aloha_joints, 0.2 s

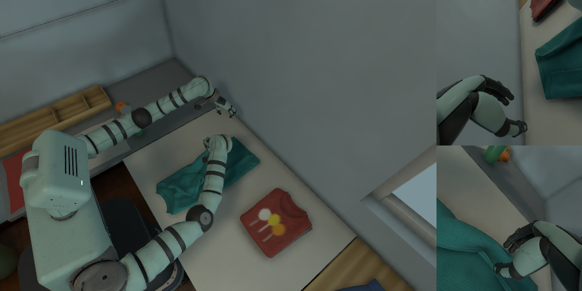R joints 88 11 -46 50 101 -80 -20, 608 114 63, 5 -1 -100, 6 100 0, 29, tips 13 19 104, 18 61 105, 3 61 105. L joints 84 34 -21 48 84 -89 -12, 750 201 150, 15 13 -98, -65 76 0, 40, tips 13 -13 105, 18 -66 105, 4 -65 105. Torso joints 153. Base. Camera 347 -417 980, 28 49 -83, 84 -54 -3
[1.466, 0.594, -0.366, 0.844, 1.470, -1.550, -0.207, 0.49, 0.013, -0.013, 0.105, 0.018, -0.066, 0.105, 0.004, -0.065, 0.105, 1.528, 0.186, -0.795, 0.869, 1.767, -1.401, -0.341, 0.36, 0.013, 0.019, 0.104, 0.018, 0.061, 0.105, 0.003, 0.061, 0.105, 0.153, 0.000, 0.000, 0.000]

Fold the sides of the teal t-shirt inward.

[1.466, 0.594, -0.366, 0.844, 1.470, -1.550, -0.207, 0.49, 0.013, -0.013, 0.105, 0.018, -0.066, 0.105, 0.003, -0.066, 0.105, 1.500, 0.176, -0.805, 0.869, 1.736, -1.367, -0.353, 0.36, 0.013, 0.018, 0.105, 0.018, 0.060, 0.105, 0.003, 0.060, 0.105, 0.153, 0.000, 0.000, 0.000]
